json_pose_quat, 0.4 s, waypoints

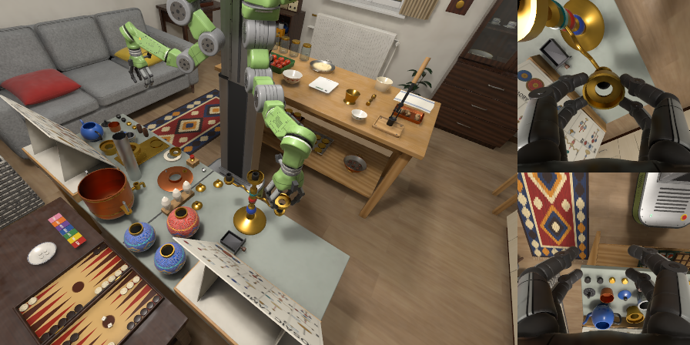R 185 -482 182, 0 0 -100, -8 100 0, 65, tips 18 -40 146, 18 40 146, -18 40 146, -18 -40 146. L 451 588 238, 0 0 -100, -80 60 0, 40, tips 18 28 146, 18 -28 146, -18 -30 146, -18 29 146. Base. Camera 939 749 883, -61 -33 -72, -56 82 10
{"right": {"position": [0.185, -0.482, 0.182], "rotation": [0.001, -0.038, 0.999, -0.001], "gripper": 0.065, "thumb": [0.018, -0.040, 0.146], "index": [0.018, 0.040, 0.146], "middle": [-0.018, 0.040, 0.146], "ring": [-0.018, -0.040, 0.146]}, "left": {"position": [0.451, 0.588, 0.238], "rotation": [0.002, 0.450, -0.893, -0.001], "gripper": 0.040, "thumb": [0.018, 0.028, 0.146], "index": [0.018, -0.028, 0.146], "middle": [-0.018, -0.030, 0.146], "ring": [-0.018, 0.029, 0.146]}, "base": [0.000, 0.000, 0.000]}

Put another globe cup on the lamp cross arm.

{"right": {"position": [0.184, -0.482, 0.182], "rotation": [0.000, -0.040, 0.999, -0.001], "gripper": 0.064, "index": [0.018, 0.041, 0.146], "ring": [-0.018, -0.040, 0.147]}, "left": {"position": [0.451, 0.588, 0.235], "rotation": [0.000, 0.452, -0.892, -0.002], "gripper": 0.025, "thumb": [0.018, 0.017, 0.143], "index": [0.019, -0.012, 0.142], "middle": [-0.017, -0.010, 0.141], "ring": [-0.017, 0.010, 0.140]}}
